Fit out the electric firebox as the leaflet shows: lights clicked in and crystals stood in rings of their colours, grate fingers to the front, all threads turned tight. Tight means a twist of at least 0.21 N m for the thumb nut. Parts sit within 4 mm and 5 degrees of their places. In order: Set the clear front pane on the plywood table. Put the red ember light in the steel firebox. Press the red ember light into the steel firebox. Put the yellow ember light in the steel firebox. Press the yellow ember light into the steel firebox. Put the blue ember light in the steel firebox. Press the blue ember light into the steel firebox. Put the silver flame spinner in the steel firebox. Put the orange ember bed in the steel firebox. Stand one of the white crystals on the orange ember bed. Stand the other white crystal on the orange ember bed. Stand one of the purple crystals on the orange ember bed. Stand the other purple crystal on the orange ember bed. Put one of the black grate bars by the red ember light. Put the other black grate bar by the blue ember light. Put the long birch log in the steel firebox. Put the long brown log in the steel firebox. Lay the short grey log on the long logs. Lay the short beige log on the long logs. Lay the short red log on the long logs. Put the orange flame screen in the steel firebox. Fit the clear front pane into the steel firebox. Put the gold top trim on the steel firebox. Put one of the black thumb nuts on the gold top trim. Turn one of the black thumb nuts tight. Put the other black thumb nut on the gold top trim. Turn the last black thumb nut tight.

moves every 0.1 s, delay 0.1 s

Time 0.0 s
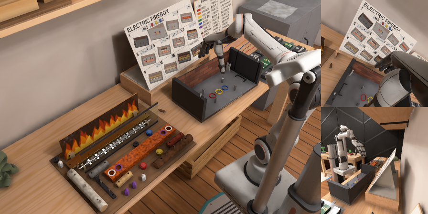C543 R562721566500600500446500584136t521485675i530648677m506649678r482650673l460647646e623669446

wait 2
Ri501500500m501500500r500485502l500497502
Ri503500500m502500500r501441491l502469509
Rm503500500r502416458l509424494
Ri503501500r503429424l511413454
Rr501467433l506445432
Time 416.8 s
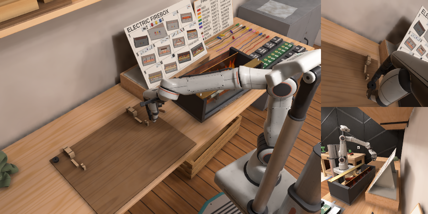C543 R491760514499600499458501591011t521543677i522587678m510563590r486559580l469559573e607669462

R544489532
R546489532501501499500
R545488531
R545488531
R545488532500501499500
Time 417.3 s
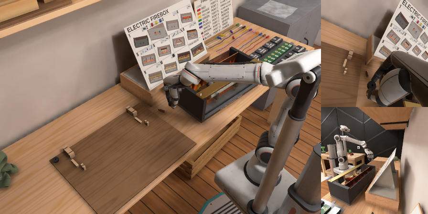C543 R515754531499600499459501591011t521543677i522587678m510564589r486560580l469560572e623668457

R545488533
R544489531501501499500
R544488531501502499500
R545488532
R544488532
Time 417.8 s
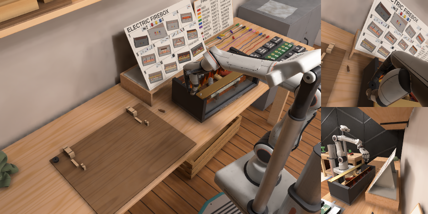C543 R539748549499600498460501592011t521543677i522587678m510564589r486560580l469560572e629669448

R544488532501501499500
R545488532
R544489531501501499500
R544489532
R545488533501501499500
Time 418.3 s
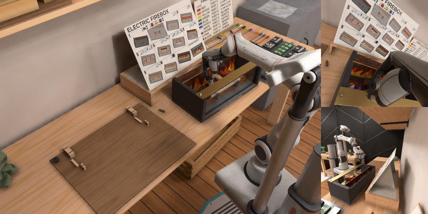C543 R563741566499600499461501592011t521543677i522587678m510564589r486560580l469560572e624669445

R545488532
R544489531500501499500
R545489531500502499500
R544489531
R545488532
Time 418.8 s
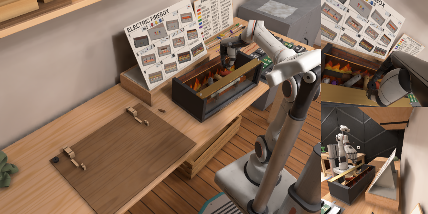C543 R587735584499600498463501593011t521543677i522587678m510564589r486560580l469560572e618668454

R543489531501501499500
R544489531
R544489531
R545489531
R545490531500501499500
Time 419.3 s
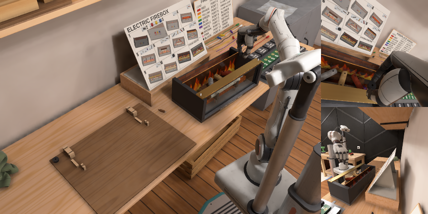C543 R611729602499600499464501593011t521543677i522587678m510564589r486560580l469560572e618669471

R544495531
R544503531501501499500
R539515528
R533528523
R523534516501501500500
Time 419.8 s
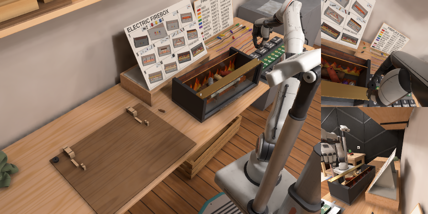C543 R635729619500600498464502593011t521543677i522587678m510564589r486560580l469560572e626674492

R511531508
R503526502
R500524499
R499517498
hold
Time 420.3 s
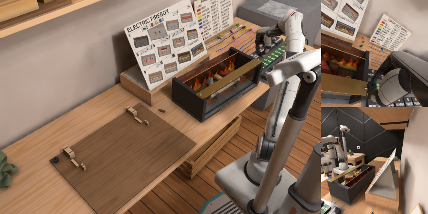C543 R642746624499600498465501594011t521543677i522587678m510564589r486560580l469560572e629677497

R499500499
hold
hold
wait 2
R499499497
hold
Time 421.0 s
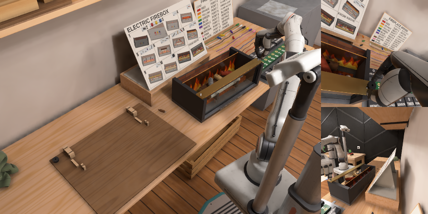C543 R642748624499600499465501594011t521543677i522587678m510564589r486560580l469560572e628677497

hold
R499499499
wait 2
R499500499
R499502500
R499502500
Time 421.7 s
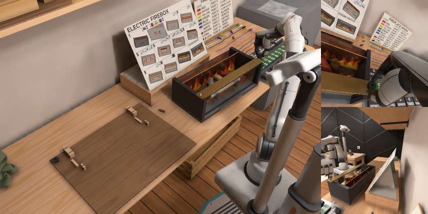C543 R641748624500600499465501594011t521543677i522587678m510564589r486560580l469560572e628677497

R499502500
R499502500
R499502499
R500502499
R500501499
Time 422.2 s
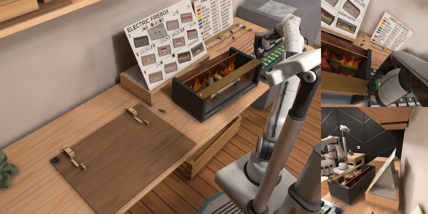C543 R641750624499600499465501594011t521543677i522587678m510564589r486560580l469560572e628677497

R500502499
R499502499
R499502499
R500501499
R500501499
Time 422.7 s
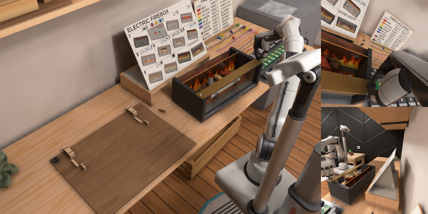C543 R641751624500600499465501594011t521543677i522587678m510564589r486560580l469560572e628677497

R499501499
R499501499
hold
R500499499
hold
Rt502511497i502491498r499501499
R499499499
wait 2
Rt501507498i501493498m500500501r500500501l500500501
Rt500499500i500501500m500500502r500499502l500499502
Rt499495500i500505500m500499504r500499503l501499503
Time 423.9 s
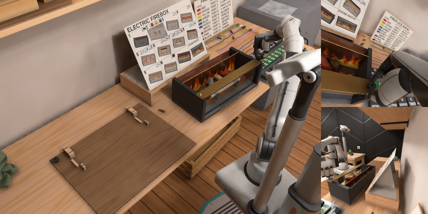C543 R641752624500600499465501594011t521543676i523587678m510564589r485561579l468560572e628677497

Rt495497500i505504500m500499504r500499503l501499503
Rt488501500i511500500m500500504r500500503
Rt483506500i516494500m500500503l501500502
Rt485509500i515491500r500500502
Rt492509500i507491500m500500502l501500502
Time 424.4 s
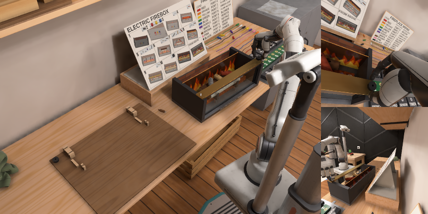C543 R641752624499600499465501594014t510542677i534589679m510563595r486560584l469559576e628677497

Rt501510500i499491499r500499502
Rt507510499i494490498m500500502
Rt509506500i495493498
Ri496495498r500500501
Rt509504499i496496498l500500501
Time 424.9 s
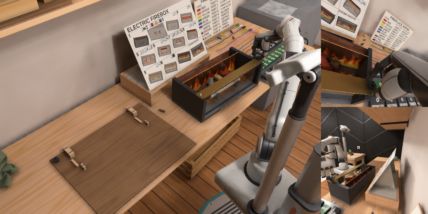C543 R641752624499600499465501594000t504551677i538579678m510563597r486559587l469558578e628677497

Rt510504499i494497498
Rt512503499i493497498m500500501
Rt514504498i492497497
Rt514506498i492495498
Rt514507498i493494498
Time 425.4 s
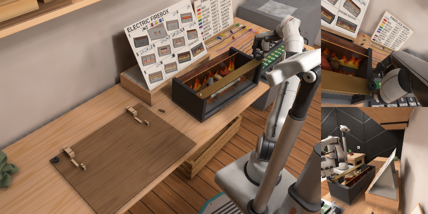C543 R641752624499600499465501594007t510545677i531585679m510563598r486559587l469558579e628677497

Rt512509498i494493498
Rt507501500i496501500
Rt504499499i498503500r500500501
Rt502497499i499505500
Rt498497499i501503499
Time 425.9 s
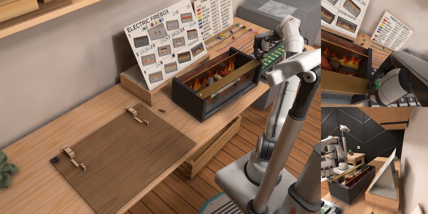C543 R641752624499600499465501594014t522541677i522589679m510563599r486559587l469558579e628677497

Rt490499500i508501500
Rt483504500i515496500
Rt482509500i518492500
Rt488510500i511491500
Rt498510500i503491499
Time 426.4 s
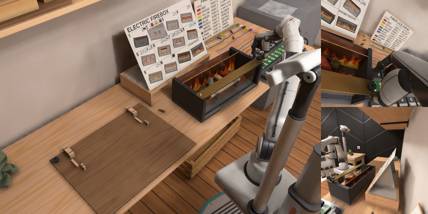C543 R641752624499600499465501594012t507543677i537588679m510563599r486559588l469558579e628677497

Rt505510499i496490498
Rt508510499i495490498
Rt508506500i495494499
Rt509505499i495495498
Rt510505499i494496498
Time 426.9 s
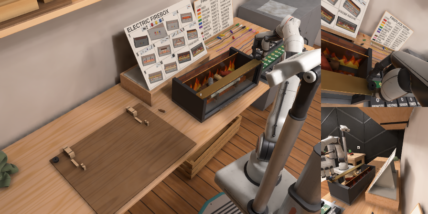C543 R641752624499600499465501594000t504550677i539579679m510563599r486559588l469558579e628677497

Rt512504498i494497497
Rt513505498i492496497
Rt515506498i492496497
Rt515507498i492494498
Rt513509498i494492498
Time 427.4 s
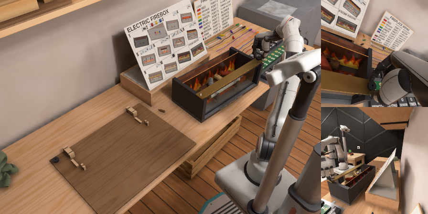C543 R641752624499600499465501594010t512544677i529586679m510563599r486559588l469558579e628677497

hold
Rt504500500i497501500
Rt503497500i499504500
Rt501496499i499505499
Rt495498499i506503499
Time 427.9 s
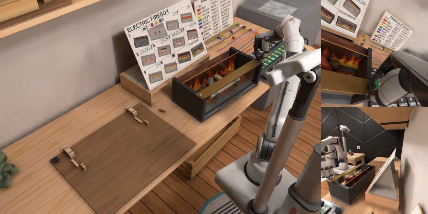C543 R641752624499600499465501594014t522541677i522589679m510563599r486559588l469558579e628677497

Rt486502500i513499500
Rt481508500i518493500
Rt484510500i515491500
Rt493510500i506491500
Rt502510500i498491499
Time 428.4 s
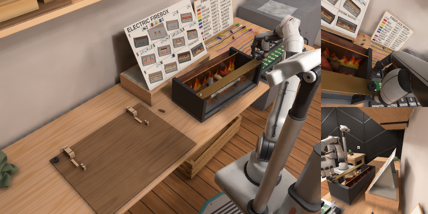C543 R641752624499600499465501594008t504545677i540586678m510563599r486559588l469558579e628677497

Rt508510499i494490498
Rt509506499i495493498
Ri496496498
Rt509504499i495496498
Rt510504499i494497498
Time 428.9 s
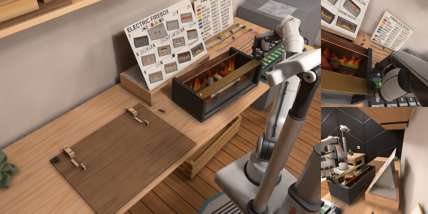C543 R641752624499600499465501594000t505550676i538579678m510563599r486559588l469558579e628677497

Rt512504499i493497498
Rt513505499i492496498
Rt514506498i492495498
Rt513507498i492494498
Rt512509497
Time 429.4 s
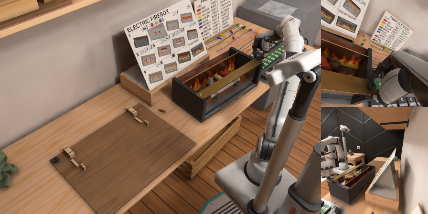C543 R641752624499600499465501594009t513544677i528586679m510563599r486559588l469558579e628677497

R499499498t507501499i497501500
Rt504498499i499504500
Rt502496500i499505500
Rt497497500i502503500
Rt489500500i510500500
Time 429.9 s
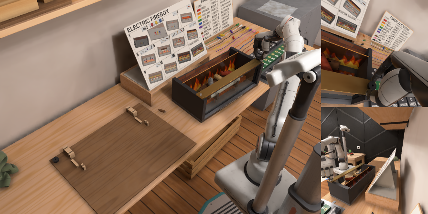C543 R641752624499600499465501594015t523540676i522590679m510563599r486559588l469558579e628677497

Rt482506500i517495500
Rt482510500i517492500
Rt489510499i509491499
Rt499510499i501491498
R500499499t506509499i495490498
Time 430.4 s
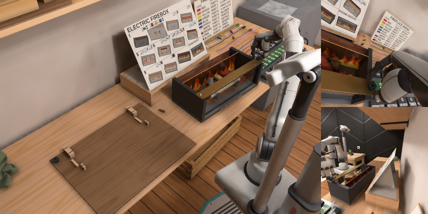C543 R641752624499600499465501594005t502547677i541584679m510563599r486559588l469558579e628677497

Rt508509499i495491498
Rt508506500i495495499
Rt509505500
Rt510504499i494496498
Rt512504499i493497498
